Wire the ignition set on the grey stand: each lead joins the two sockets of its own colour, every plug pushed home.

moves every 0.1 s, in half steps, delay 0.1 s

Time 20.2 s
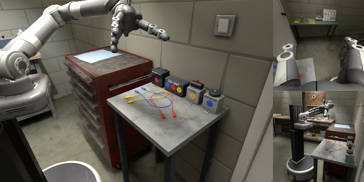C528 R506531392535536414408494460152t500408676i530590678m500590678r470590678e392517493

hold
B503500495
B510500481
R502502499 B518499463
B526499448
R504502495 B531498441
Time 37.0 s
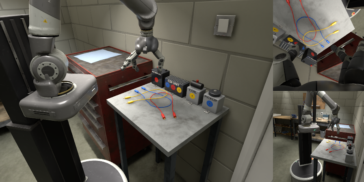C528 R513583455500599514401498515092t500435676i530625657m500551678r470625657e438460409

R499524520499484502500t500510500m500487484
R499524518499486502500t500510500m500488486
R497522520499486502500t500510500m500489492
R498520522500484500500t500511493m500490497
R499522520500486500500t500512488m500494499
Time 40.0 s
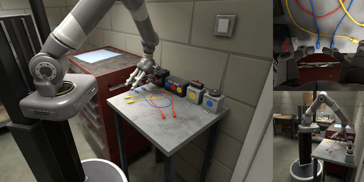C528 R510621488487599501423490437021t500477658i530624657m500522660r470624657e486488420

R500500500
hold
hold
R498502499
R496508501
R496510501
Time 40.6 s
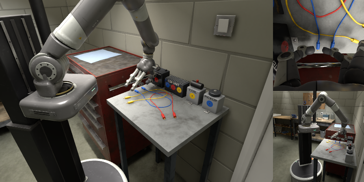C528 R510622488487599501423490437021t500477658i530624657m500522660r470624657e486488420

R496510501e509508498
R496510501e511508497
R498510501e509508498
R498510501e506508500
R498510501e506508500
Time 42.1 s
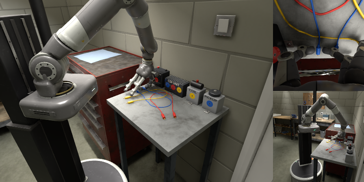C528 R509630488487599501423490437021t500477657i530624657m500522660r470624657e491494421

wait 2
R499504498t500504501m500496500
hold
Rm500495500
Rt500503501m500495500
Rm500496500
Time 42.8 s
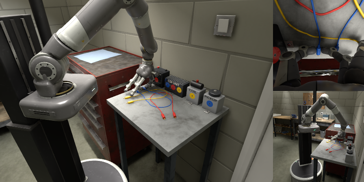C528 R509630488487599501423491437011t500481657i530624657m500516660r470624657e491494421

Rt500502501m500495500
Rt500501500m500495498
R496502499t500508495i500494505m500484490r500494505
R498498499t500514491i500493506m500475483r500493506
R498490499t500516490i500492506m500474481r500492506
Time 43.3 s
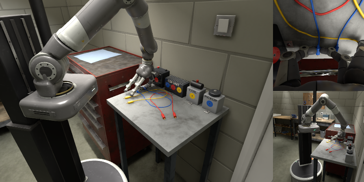C528 R508630488487599501423490437006t500483656i530621660m500513659r470621660e491494421

R500476500t500518490i500492506m500473482r500492506
R501468498i500492506r500492506
R501478498i500492505r500492505
R500492500i500492505m500472481r500492505
Ri500492505m500472480r500492505
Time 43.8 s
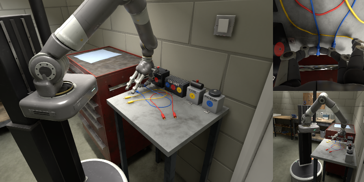C528 R508625488487599501423490437005t500484657i530609669m500512659r470609669e489491419

Ri500492505r500492505
Ri500509494r500509494
Ri500517488r500517488
Ri500517488r500517488
Ri500514489r500514489
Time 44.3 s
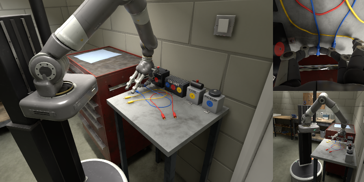C528 R508625488487599501423490437005t500484657i530617663m500512659r470617663e489491419

hold
hold
Ri500502498r500502498
hold
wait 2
R501494498498512501500
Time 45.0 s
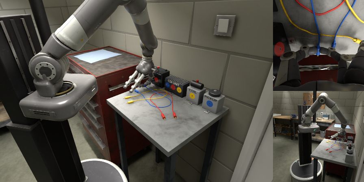C528 R508625488487599501423490437005t500484657i530626656m500512659r470626655e489491419

R505490497495524505500
R512488493493538511500
R518488486491548516500
R526488480493552517500
R529490479493554517500
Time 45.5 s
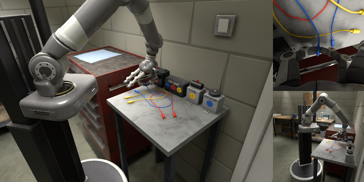C528 R512622485477597501407478471005t500484657i530626655m500512659r470626655e490492418

R529492479495554517500
R531496479497554518500
R533496478499554518500
R535496477502554517500
R534498476505552518500
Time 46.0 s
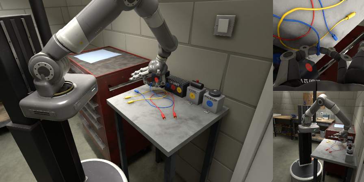C528 R520620481465593513408463516005t500484657i530626655m500512659r470626655e494496412

R534500476508552517500
R535500477508554517500
R537500477508554517500
R536500481510552515500e502506453
R537502485511550511500
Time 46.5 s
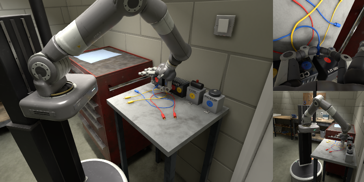C528 R531620475464584540438446557005t500484657i530626655m500512659r470626655e498499397

R531502492509534506500
R525502499505516504500
R514500502504506501500
R504500501
hold
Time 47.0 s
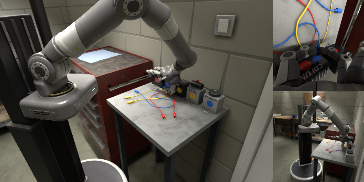C528 R536620474468581550451441564005t500484657i530626655m500512659r470626655e499501392

hold
R506502502
R512502503
R511500505
R509498506
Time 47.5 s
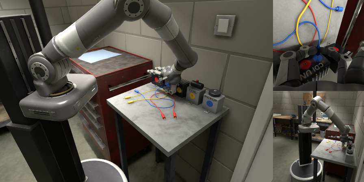C528 R538620475468581550451441564005t500484657i530626655m500512659r470626655e499502393

R507500506
R509500506
R510500509
R512500509
R514500510
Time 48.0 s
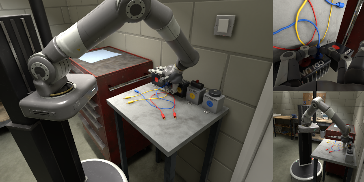C528 R540621477468581550451441564005t500484657i530626655m500512659r470626655e501504394

R517498513
R521498516
R519500514
R519500515
hold
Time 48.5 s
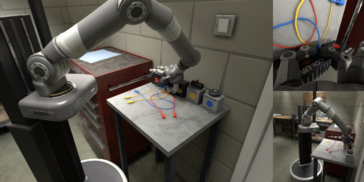C528 R541620477468581550451441564005t500484657i530626655m500513659r470626655e501505396

hold
R512500509t500513493m500478486
R509500506498500499500t500504498m500492496
R503502503t500499500m500500501
R500502500t500498500m500502500
R498502499t500496500m500503500
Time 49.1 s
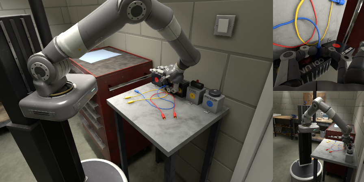C528 R541620477468581549451442565006t500484657i530626655m500513660r470626655e501505396

R497498497t500495500m500504500
R494484484t500491500i500499501m500509500r500499501
R492472469500502500500t500494501m500509500
R493476465499510498500m500505500
R493486465497520497500
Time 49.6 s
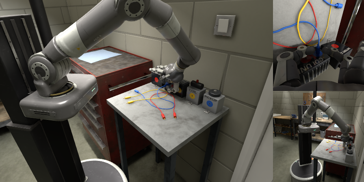C528 R540616473469581549452442566024t500476657i530625656m500523660r470625656e497499392

R491494458491534495500
R490496445487548494500
R490496439485554494500
R490500437485554494500
R490504437485554496500
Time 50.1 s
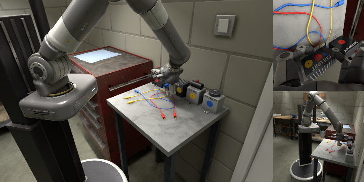C528 R539615459494587548480452585026t500475658i530625656m500524660r470625656e483483388

R491506435484554498500e447452527
R491506435484554500500e450458538
R490506437484554500500e455464544
R492506438483554502500
R492508440484554504500
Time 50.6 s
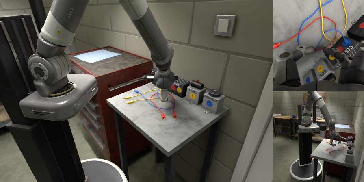C528 R537617443515593534522463590026t500475658i530625656m500524660r470625656e472474395

R491508442484554506500
R491510442483554508500
R491510444485554510500
R491510444487554511500
R488510447486552513500
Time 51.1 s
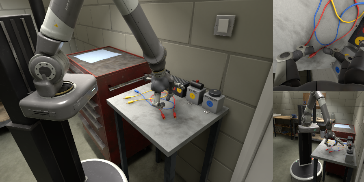C528 R534620424520597510571479567026t500475658i530625656m500524660r470625656e465471413

R485512455488552513500
R488510468491542512500
R491508481492530508500
R492506490495516505500
hold
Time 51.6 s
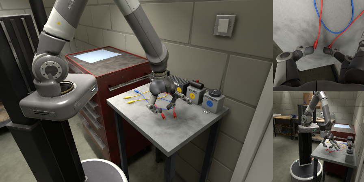C528 R531622415512599496593490537026t500475658i530625656m500524660r470625656e465473422

hold
hold
R499514502
R498528499
R499534498
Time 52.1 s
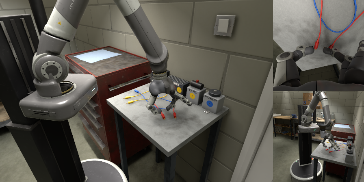C528 R531623414512599495593491535026t500475658i530625656m500524660r470625656e466474424

R500530500
R500522500
R500514500
hold
Rt500499501
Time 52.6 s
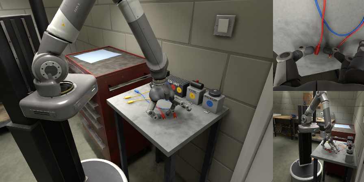C528 R531630414511599495593491535025t500475657i530625656m500524660r470625656e472477424

hold
Rt500499502
Rt500503502m500496501
R500504500t500504501m500495500
R502506501m500495500
Rt500503501m500495500
Rm500495500
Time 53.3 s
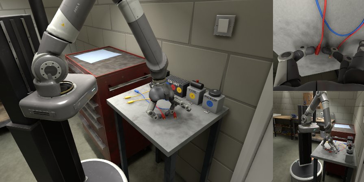C528 R530630414511599495593491535018t500478657i530625656m500519660r470625656e472477424

Rt500502501m500495500
Rt500502501m500495500
Rt500503501m500495500
Rt500502500i500498502m500494497r500498502
Rt500508496i500493506m500484489r500493506
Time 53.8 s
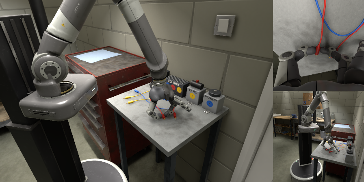C528 R531630414511599495593491535009t500481657i530625656m500513661r470625656e472477424

R502502501t500515491i500493506m500474481r500493506
R500496500t500516490i500492506m500473480r500492506
R500490500t500518490i500492506m500473481r500492506
R499478502i500492506r500492506
R499468502i500492505r500492505
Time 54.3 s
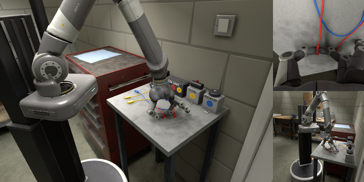C528 R531629414511599495593491535005t500482656i530614665m500511659r470614665e470476424

R500476500i500492505m500472481r500492505
Ri500492505r500492505
Ri500492505r500492505
Ri500492504r500492504
Ri500509494r500509494
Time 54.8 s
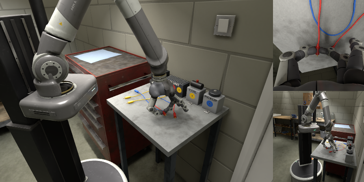C528 R531625414512599495593491535004t500483657i530603672m500511659r470603672e468475423

Ri500518489r500518489
Ri500517488r500517488
Ri500515488r500515488
Ri500506494r500506494
hold
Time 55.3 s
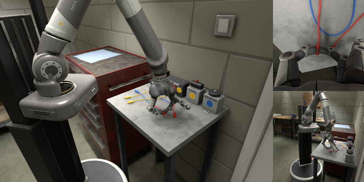C528 R531625414512599495593491535004t500483657i530617664m500511659r470617664e468475424

Ri500506494r500506494
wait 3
R499496502502488499500
R501490504504476495500
R501488513506464491500
R502488523509454490500
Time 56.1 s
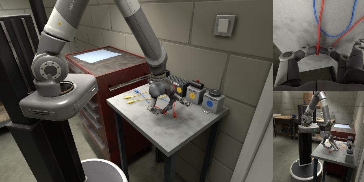C528 R531624415515599498588488546004t500483657i530620661m500511659r470620661e467473420

R506490531511450491500
R507492535511448491500
R508492539512448493500e508500440
R509492544514448494500
R510494546516448496500
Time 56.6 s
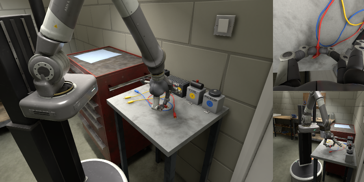C528 R532621425519597516555476580004t500483657i530620661m500511659r470620661e467471405

R510496546516450496500
R512496549515450498500
R513496549516448500500
R515498552516448500500
R515498552516450502500
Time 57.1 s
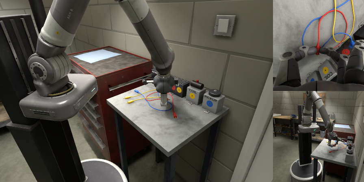C528 R535620439508593536510463592004t500483657i530620661m500511660r470620661e474476390

R514498554515450504500
R517500552515450504500
R519502553515450506500e556556499
R518502555512448508500
R520502555511448507500
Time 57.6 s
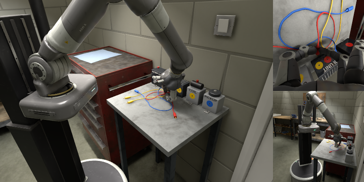C528 R539619454483587546469451581004t500483657i530620661m500511660r470620661e488489385

R521502551511452507500
R519502543507470506500
R516502531503488503500
R508500515
R501500502
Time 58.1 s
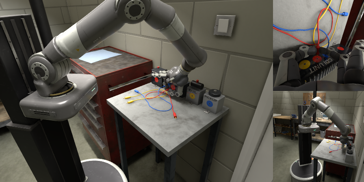C528 R544620465465583544449444565004t500483657i530620661m500511660r470620661e500504392

hold
hold
R503500503
R507498504
R509500506
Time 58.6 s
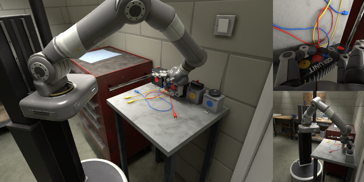C528 R544620466466583544449444565004t500483657i530620661m500511660r470620661e501505392

R509500506
R507500506
R509500506
R511500507
R512500509
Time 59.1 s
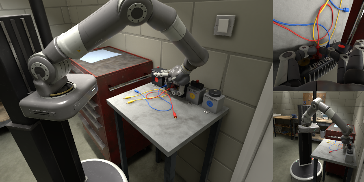C528 R547620468466583544449444565004t500483657i530620661m500511660r470620661e502507393

R514500510
R515498512
R517498513
R519498514
hold
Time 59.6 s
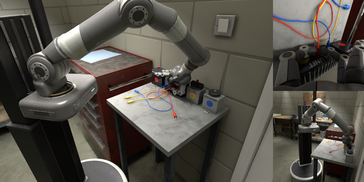C528 R548620469465583544450444566004t500483657i530620661m500511660r470620661e503508395

hold
R517498513
hold
Rt500513492i500505496m500478486r500505496
R512498509500500500500t500505498i500502498m500492496r500502498
R509500506t500499500i500499500m500501500r500499500
R501500502t500498500i500499501m500502500r500499501
